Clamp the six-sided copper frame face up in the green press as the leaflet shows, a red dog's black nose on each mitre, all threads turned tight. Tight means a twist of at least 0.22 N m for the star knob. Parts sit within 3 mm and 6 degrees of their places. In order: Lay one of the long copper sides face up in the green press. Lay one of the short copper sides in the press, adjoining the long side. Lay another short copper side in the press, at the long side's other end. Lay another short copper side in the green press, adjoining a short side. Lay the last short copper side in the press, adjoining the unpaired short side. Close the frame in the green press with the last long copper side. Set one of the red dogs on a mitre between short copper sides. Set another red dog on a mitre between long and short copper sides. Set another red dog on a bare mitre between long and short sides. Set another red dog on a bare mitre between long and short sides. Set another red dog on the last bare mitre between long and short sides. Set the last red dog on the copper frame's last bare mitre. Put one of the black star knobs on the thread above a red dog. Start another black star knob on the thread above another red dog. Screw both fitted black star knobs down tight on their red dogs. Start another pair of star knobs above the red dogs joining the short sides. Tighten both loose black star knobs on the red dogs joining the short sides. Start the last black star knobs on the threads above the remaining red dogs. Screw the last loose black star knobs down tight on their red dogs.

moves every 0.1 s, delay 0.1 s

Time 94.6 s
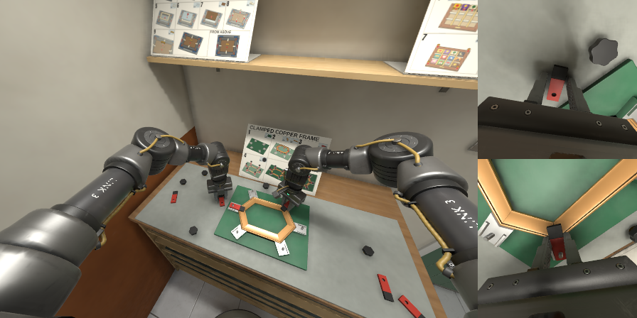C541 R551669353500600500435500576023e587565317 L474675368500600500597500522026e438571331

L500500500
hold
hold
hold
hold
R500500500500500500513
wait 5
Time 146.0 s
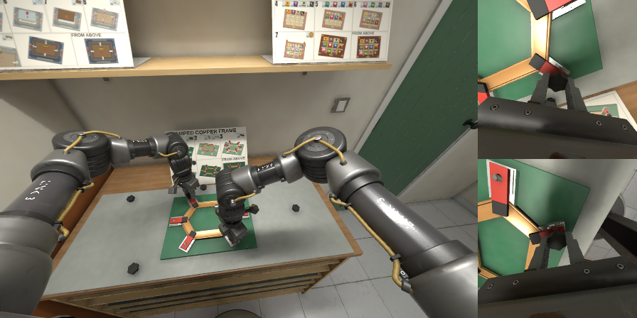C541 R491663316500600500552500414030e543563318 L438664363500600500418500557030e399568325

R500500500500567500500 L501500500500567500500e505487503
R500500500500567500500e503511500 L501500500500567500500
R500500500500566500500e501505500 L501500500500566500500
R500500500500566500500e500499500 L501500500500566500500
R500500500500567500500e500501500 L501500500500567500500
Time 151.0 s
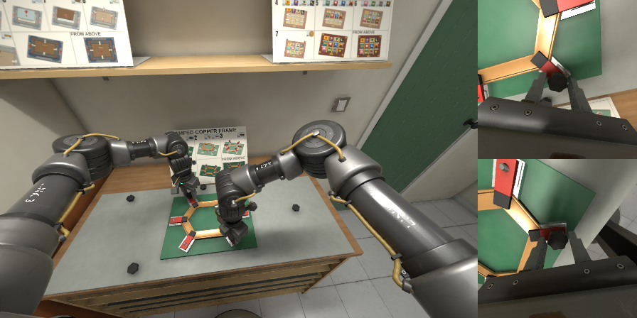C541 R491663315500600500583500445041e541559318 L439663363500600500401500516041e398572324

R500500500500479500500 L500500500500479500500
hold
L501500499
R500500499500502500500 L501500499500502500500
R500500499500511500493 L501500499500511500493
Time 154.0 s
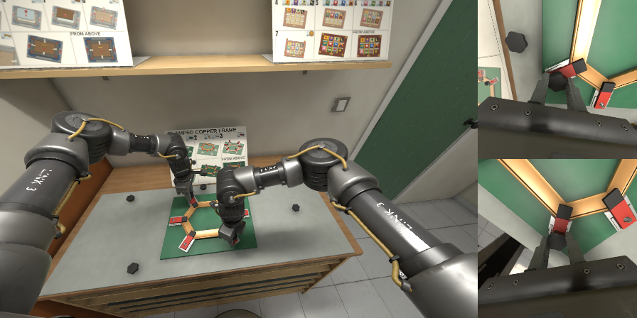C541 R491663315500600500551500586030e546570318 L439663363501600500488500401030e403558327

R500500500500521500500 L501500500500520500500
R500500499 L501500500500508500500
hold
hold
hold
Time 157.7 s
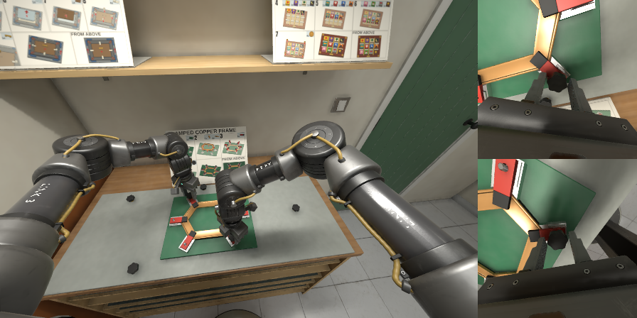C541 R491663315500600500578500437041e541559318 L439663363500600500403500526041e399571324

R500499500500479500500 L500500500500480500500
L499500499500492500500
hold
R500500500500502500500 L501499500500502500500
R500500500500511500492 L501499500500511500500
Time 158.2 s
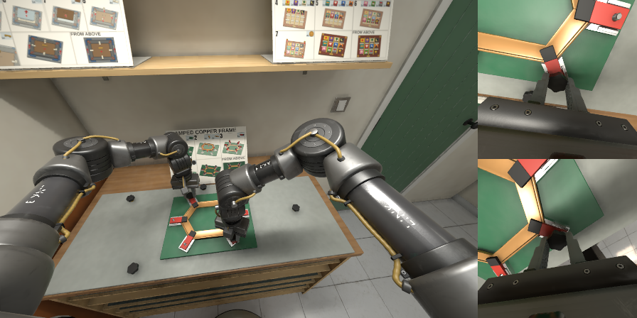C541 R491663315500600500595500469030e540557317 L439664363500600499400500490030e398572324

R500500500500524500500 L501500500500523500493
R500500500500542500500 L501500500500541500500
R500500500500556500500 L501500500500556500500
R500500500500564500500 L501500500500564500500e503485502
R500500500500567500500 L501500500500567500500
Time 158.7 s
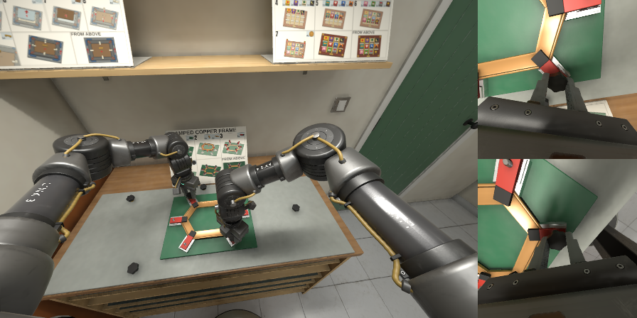C541 R491663316500600500569500428030e542561318 L438664363500600500407500538030e399570325

R500500500500567500500 L501500500500567500500
R500500500500567500500 L501499500500567500500
R500500500501566500500 L501499500500567500500
R500500500501567500500e502506500 L501499500500567500500e507485503
R500500500501567500500e500502500 L501499499499567500500
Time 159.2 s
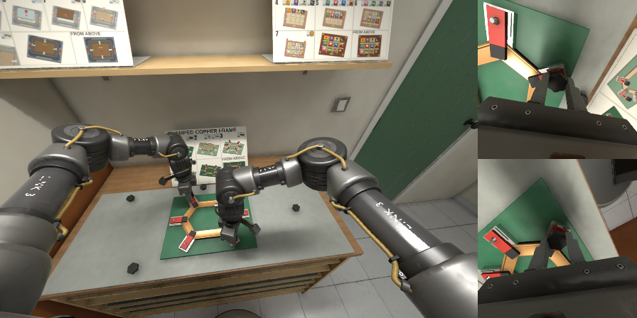C541 R491663315500600500466500406030e546570318 L438664363499600500493500600030e401564326

R500500500500567500500e499498500 L501499499499567500500
R500500499500567500500e499498500 L501499499499567500500e505491502
R500500499500567500500e498497500 L501499499499567500500e502496501
R500500499500567500500e499499500 L501499499499567500500e501500499
R500500499500567500500e500501500 L501499499499568500500e500500500
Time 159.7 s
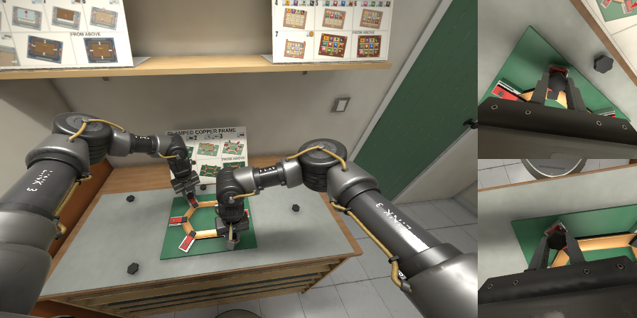C541 R491664315500600500401500489030e546570318 L438664363500600501586500551030e403559326

R500500499500567500500e499501500 L501499499499567500500
R500500499500567500500e499501500 L501499499499567500500e501500501
R500500499500567500500e499501500 L501499499500567500500e499502500
R500500499500566500500e499501500 L500499499500566500500e499502499
R499500500500566500500e499501500 L500499499500566500500e501500500
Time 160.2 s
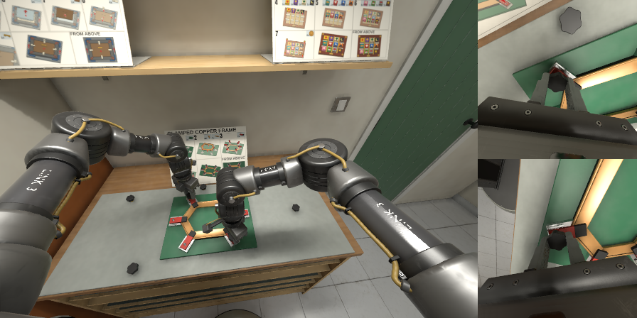C541 R491664315500600500446500584030e546570318 L439664363501600500583500444030e403559326

R499500500500567500500e499501500 L500499499500567500500e501501500
R499500500500567500500e499501500 L500499499500567500500e501501500
R499500500500565500500e500500500 L500499499500565500500e503499500
R499500500500553500500 L500499499500553500500e501499500
R499500500500538500511 L500499500500538500511
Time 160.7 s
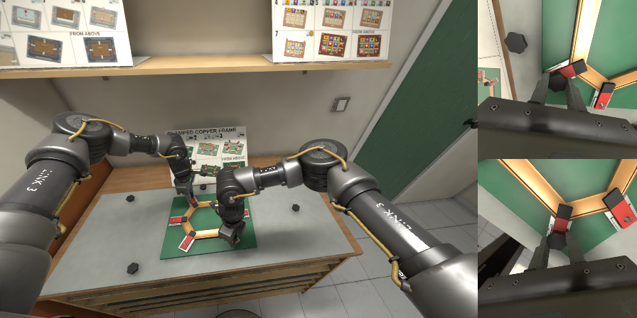C541 R491664315500600500559500581030e546571318 L439664363501600500479500402030e403558327

R499500500500520500500 L500499500500520500500
R499500500500509500500
hold
hold
hold
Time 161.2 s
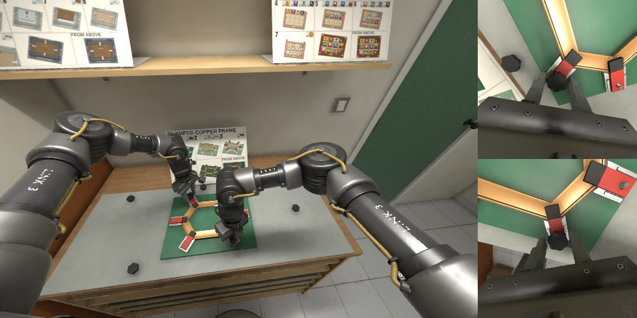C541 R491664316500600500578500563041e547572318 L439664363501600500455500411041e404558327

hold
hold
R501499500
hold
hold
R501500499
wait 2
R500500500500489500500 L500500499500490500500
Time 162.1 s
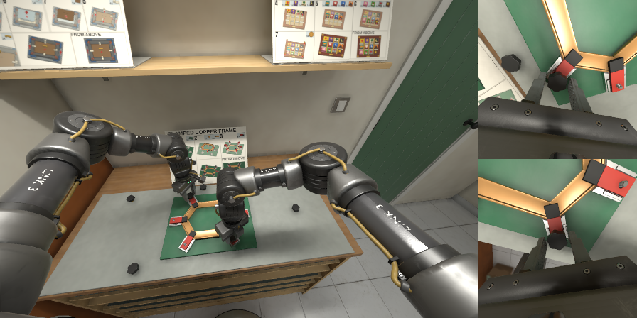C541 R491664315500600500578500563041e547572318 L439664363501600500455500411041e403558327

R500500500500476500500 L500500499500477500500
R500500500500458500500e495488501 L500500500500458500500
R500500500500444500500 L500500500500444501500
R500500500500435500500 L500500500500435500500
R500499500500434500500e491482500 L500500500500434500500
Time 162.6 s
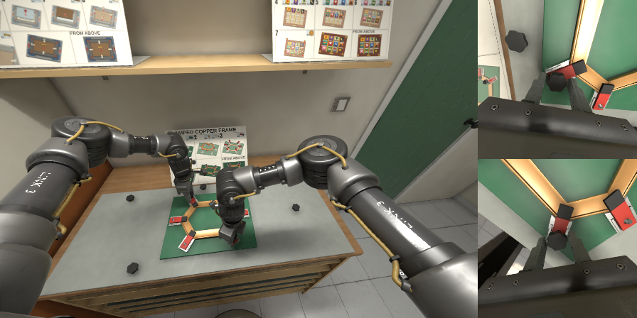C541 R491663315500600500518500598041e545566318 L439663363500600500523500403041e401562326

R500499500500433500500 L500500500500433500500
R500499499500433500500 L500500499500433501500
R500500499500433500500 L500500499500433500500
R501500500500434500500e496491500 L500500500500434500500
R500500500500433500500e499498500 L500500500500434500500e497508498
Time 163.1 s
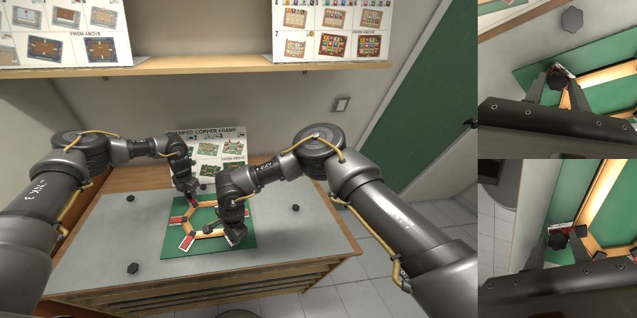C541 R491664315500600500427500568041e542560318 L439664363501600500595499468041e399568325

R500500500500433500500 L500500500500433501500
R500500500500433500500e500502500 L501500500500433501500e499504498
R500499500500433500500e501500500 L501500500500433500500e501503500
R500500499500433500500e503502501 L500500500500433500500e502499501
R500500500500433500500e500501500 L500500500500433500500e500498500
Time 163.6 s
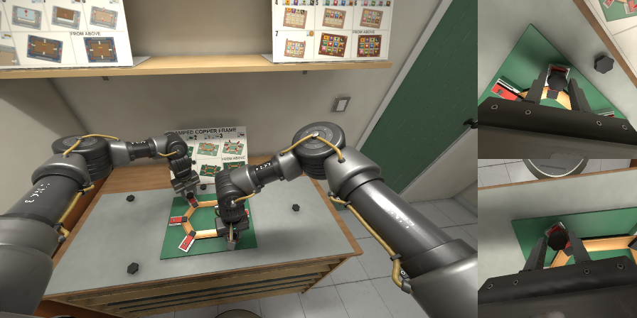C541 R491664315500600500407500464041e541560318 L439664363500600500571500570041e398571324

R500500500500434500500 L500500500500433501500e500499499
R500500500500434500500e501501500 L500500499500433501500e501500500
R500499500500433500500e501500500 L500499499500433500500e501501501
R501500500500433500500e503503501 L500499500500434500500e500499500
R500500501500433500500e500501500 L501500500500434500500e499501499
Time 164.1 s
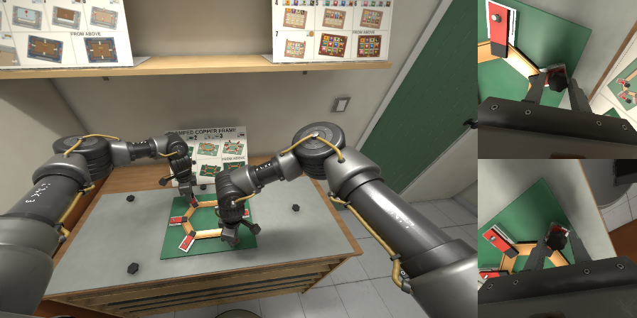C541 R491664315500600500490500400041e541560318 L439664363500600500468500595041e399571324

R500500500500433500500e500500500 L500500500500433500500e501500501
R500500499500434500500e502500500 L500500499500433500500e501501501
R500499500500436500500e500498500 L500499500500435500500e500500500
R500500500500447500500 L500500499500447500500e499500500
R500500500500462500460 L500500500500463500460
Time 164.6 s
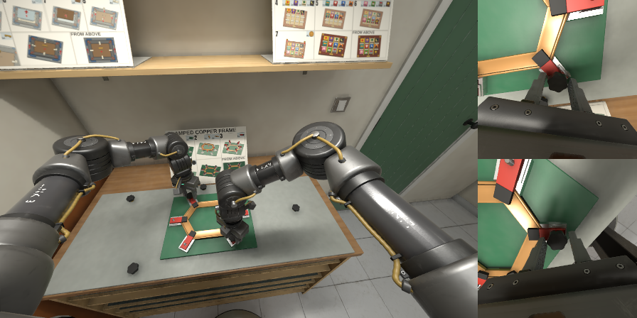C541 R491663316500600500588501452041e541559318 L439664363500600500400500508041e398571324

R501500499500480500500 L500500500500480500500
R500500499499492500500
hold
R501500500500502500500 L501500499500502500500
R500500500500509500500 L501500499500509500500
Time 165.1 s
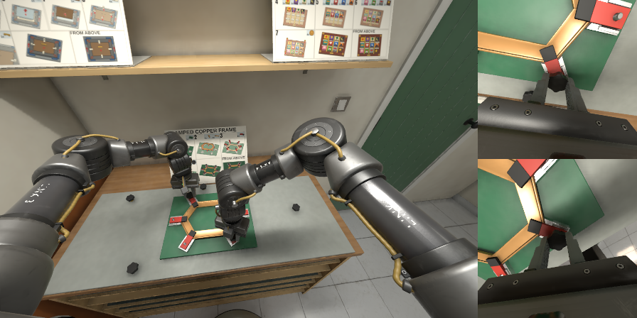C541 R491663315500600500595501468030e541557317 L439663363500600500400500491030e398571324

R500500500500521500500 L500500499500520500500
R500500500500539500500 L501500499500539500500e503490502
R500500500500555500500 L501500500500555500500
R501500500500564500500 L501500500500564500500
R501500500500566500500 L501500500500566500500
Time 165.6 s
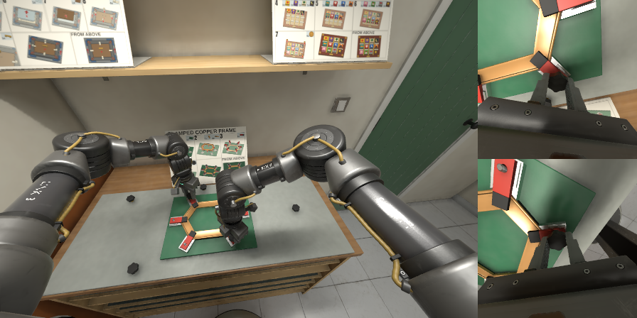C541 R491664316500600501554501416030e543563318 L438664363500600500416500554030e399568325

R501500500500567500500 L501500500500567500500e505486503
R500499500500567500500 L501500500500567500500
R500499500500566500500 L501500499500567500500
R500499499500567500500e502506500 L501500499500567500500e507486503
R501500499500567500500 L501500499500567500500
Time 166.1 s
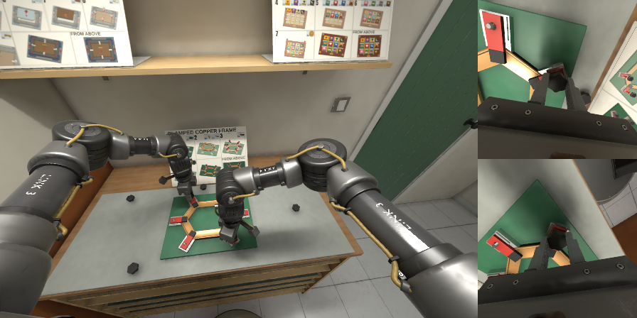C541 R491664315500600500459500409030e546570318 L438664363500600500500500600030e401563326

R501500499500568500500e500498500 L501500499500567500500
R501500499500567500500e501500500 L501500499500567500500e503495501
R500500499500566500500e499496500 L501500499500567500500e499501499
R500500499500567500500e501500500 L501500499500568500500e498503499
R500500499500567500500e500497500 L501500499500567500500e500500499
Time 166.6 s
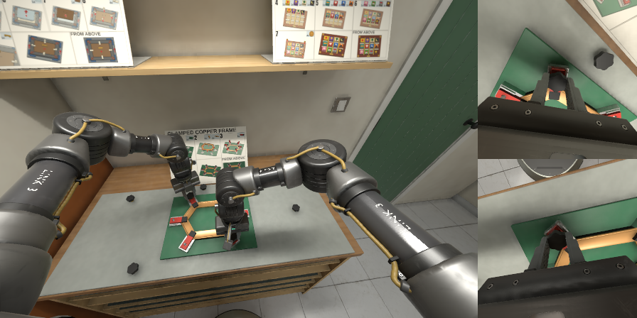C541 R491664315501600500400500497030e546570318 L439664363500600501590500544030e403559326

R500500499500567500500e501501500 L501500499500567500500e500500500
R500500499500567500500e500499500 L501500499500567500500e501500499
R500500499500567500500e502502500 L501500499500567500500e500501500
R500500499500567500500e500499500 L501500499500564500500e500501499
R500500499500567500500e501502500 L500500499500554500500e499501500
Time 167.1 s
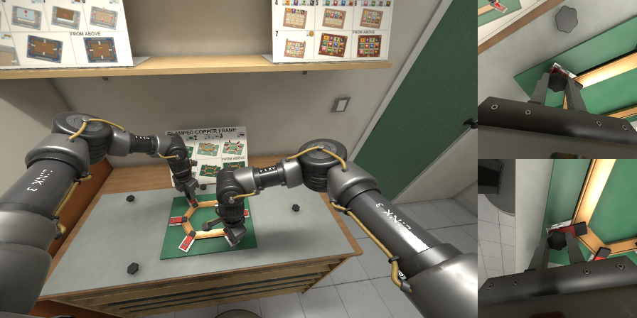C541 R491664315500600500453500588030e546570318 L439664363501600500579500439030e403559326

R500500499500565500500e499500500 L500500499500543500500
R500500500500555500500 L500500499500532500500
R500500500500543500500e500502500 L500500499500525500500e501500500
R500499500500532500500e498497500 L500500499500519500500e497505499
R500499500500525500500e496493501 L500500499500515500500
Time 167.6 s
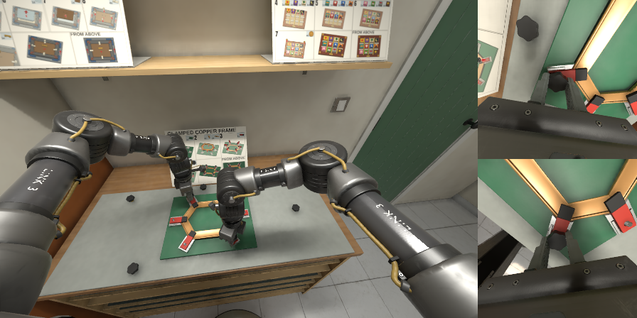C541 R491664315500600500541500591030e546571318 L438664363501600500530500404030e403558327

R500499500500520500500 L500500499500509500500
R500499500500516500500
R500499500500510500500
hold
hold
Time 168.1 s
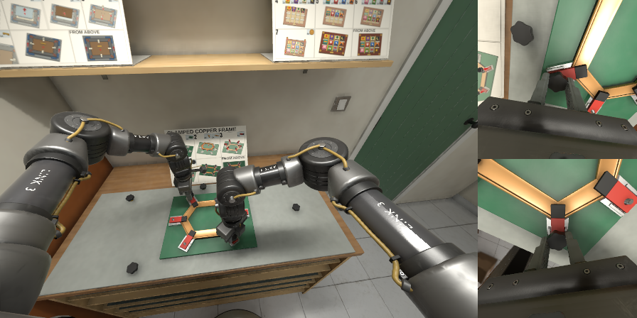C541 R491663315500600500563500578030e546569318 L439663363501600500520500402030e402558326

hold
hold
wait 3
R500499500500502500500 L500500499500503500500
R500499500500504500500 L500500499499505500500
R500499500500506500500 L500500499500506500500
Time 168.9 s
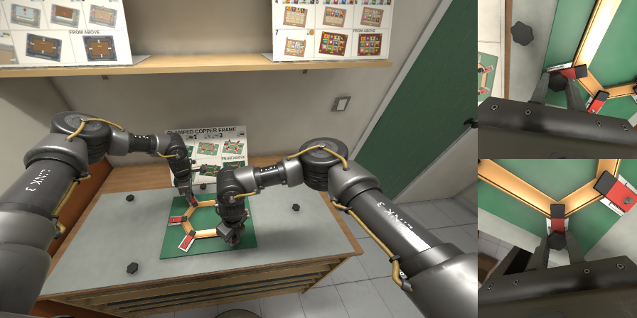C541 R491663315500600500564500577030e546569318 L439663363501600500518500402030e403558326

R499499500500506500500 L500500499500505500500
L500500499500504501500
R499499500500503500500
hold
hold
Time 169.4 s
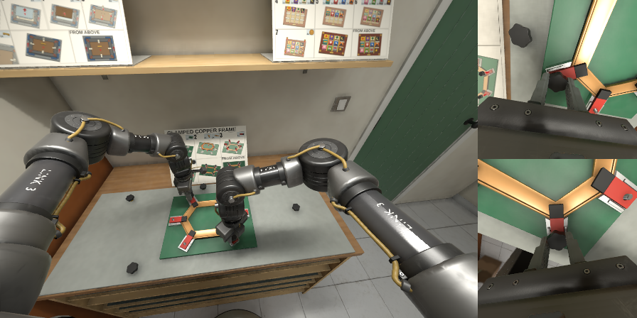C541 R491663315500600500567500574030e546570318 L439663363500600500515500401030e403558326

R500499500500502500513 L500500499499502500513
hold
hold
hold
hold
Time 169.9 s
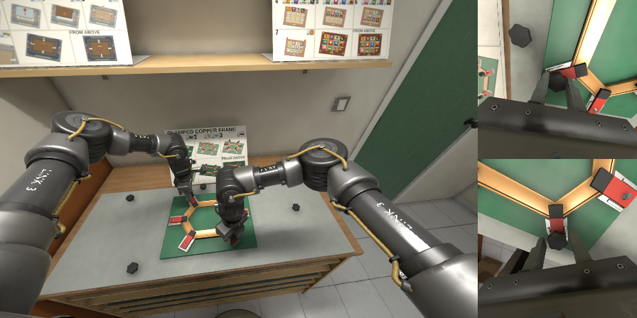C541 R491663316500600500568500573043e546570318 L439663363500600500514500401030e403558327

hold
L500499500500501500500
hold
R500499500
R500494500 L500495500
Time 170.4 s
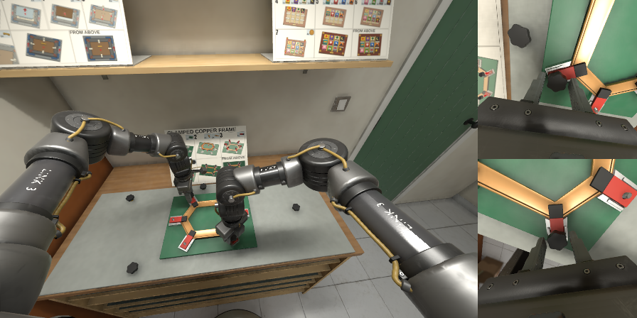C541 R491663316500600500568500573043e546570318 L439663363500600500513500401043e403558327

R500488500500499500500 L500488500
R503481501500496500500 L496480500500496500500
R509479504500490500500e506472503 L490477500500490500500
R521484510500477500500e515466504 L476483500500475500500
R533492517500463500500e525471503 L462492500500461500500
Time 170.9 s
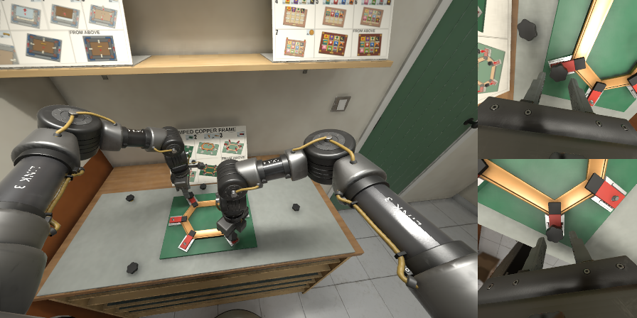C541 R493656317500600500562500579043e547564319 L436656363500600500521500402043e400554326

R543498522500451500500e536481503 L448499501500448500500
R549500525500444500500e538483501 L441501502499441500500
R552500527500440500500e539480500 L437499503500437500500
R553500526500439500500e538481498 L436500501500436500500
R552499526500440500500e534480496 L437500501500436501500
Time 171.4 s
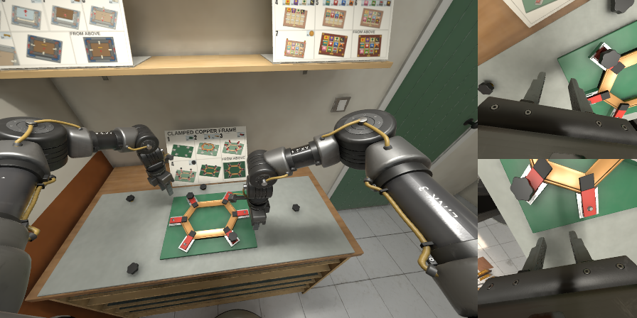C541 R514656328500600500481500598043e563554320 L410656363501600500590499457043e384557317

R552500526500439500500 L437501500500436501500
R552499527500439500500 L437500501500436501500
R551500526500440500500 L438499502500437500500
R551500526500440500500 L440500502500439500500
R551500526500441500500e527498494 L443501501500443500500
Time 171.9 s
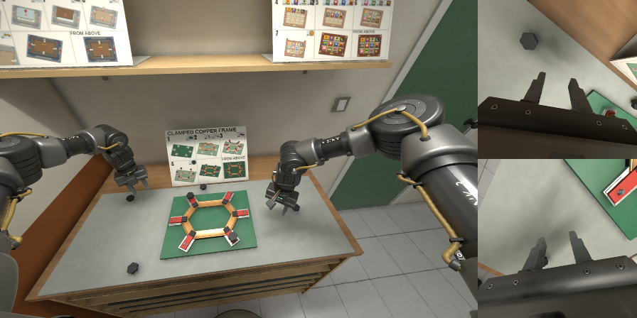C541 R539655341500600500407500536043e578545318 L380655363501600500581500559043e372562309

R549499525500443500500e534509493 L455507500500455501500
R548501524501445500500e536520493 L467513501500467501500
R540508520501454500500e529524494 L483522501500481501500
R529515514500467500500e520527496 L493525501
R515522507500482500500 L499522500
